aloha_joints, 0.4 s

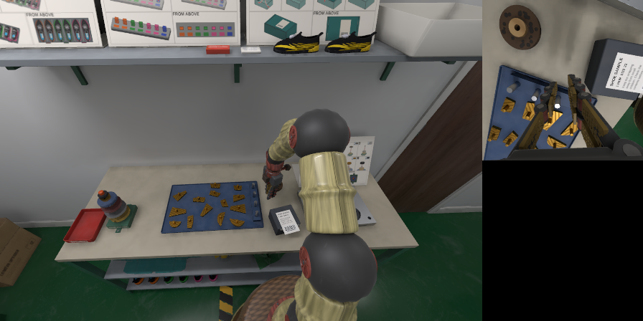R joints 15 20 31 94 0 35 -115, 562 -147 117, 0 0 -100, -99 -17 0, 21. Torso joints 257. Base. Camera 56 166 950, 67 -21 -72, -30 -95 0
[0.270, 0.342, 0.534, 1.648, -0.006, 0.612, -2.008, 0.16, 0.257, 0.000, 0.000, 0.000]

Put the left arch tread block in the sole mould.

[0.110, 0.340, 0.536, 1.646, 0.005, 0.614, -1.926, 0.16, 0.257, 0.000, 0.000, 0.000]
